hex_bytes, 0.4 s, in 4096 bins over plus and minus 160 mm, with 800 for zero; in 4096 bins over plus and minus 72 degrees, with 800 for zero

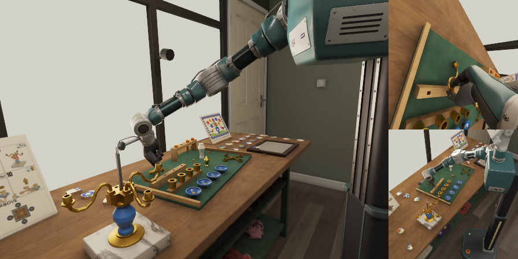R -157 330 854, 52 85 -7, -42 33 85, 0, tips 15 36 124, 16 59 125, 6 44 66, -10 40 58, -21 41 52. Base. Camera 399, -1 19 98, 100 4 0

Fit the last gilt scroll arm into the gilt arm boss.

7849906B67A2934769FF58008008008008008008018087DD7F480C7F17FC80C7F5800800800
